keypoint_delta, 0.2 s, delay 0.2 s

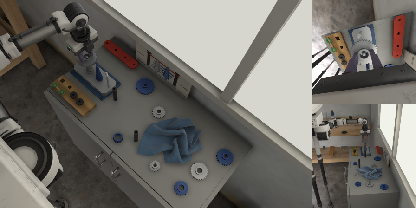R -209 942 662, 0 100 1, 67 0 75, 36. Base. Camera 1081, 7 90 44, 100 -7 0

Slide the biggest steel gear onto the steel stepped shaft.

R499548499526500528479500475
